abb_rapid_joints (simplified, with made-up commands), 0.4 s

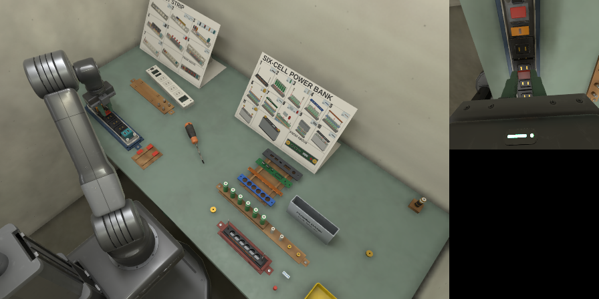R joints -70 51 73 0 56 -20, 322 514 896, 0 0 -100, 100 0 0, 23. Torso joints 471. Base. Camera 31 -435 1944, 39 38 -84, 70 -72 1
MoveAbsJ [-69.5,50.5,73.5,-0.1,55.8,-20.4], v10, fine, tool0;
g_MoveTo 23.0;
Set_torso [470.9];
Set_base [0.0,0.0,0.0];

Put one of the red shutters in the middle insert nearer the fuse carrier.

MoveAbsJ [-69.5,52.4,74.0,-0.1,53.4,-20.4], v60, fine, tool0;
g_MoveTo 13.0;
Set_base [0.0,0.2,0.0];
